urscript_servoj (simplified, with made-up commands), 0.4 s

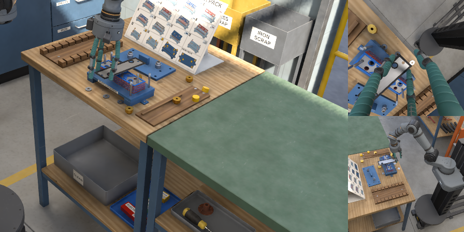R joints 37 6 36 106 -24 55 -141, 398 -347 956, -19 1 -98, -98 0 19, 65. Torso joints 818. Base. Camera -559 -1476 1812, 64 52 -57, 68 -73 10
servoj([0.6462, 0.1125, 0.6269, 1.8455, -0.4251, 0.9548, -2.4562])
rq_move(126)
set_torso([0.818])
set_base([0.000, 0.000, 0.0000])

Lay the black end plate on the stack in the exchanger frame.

servoj([0.6454, 0.1158, 0.6330, 1.8592, -0.4195, 0.9280, -2.4471])
rq_move(152)
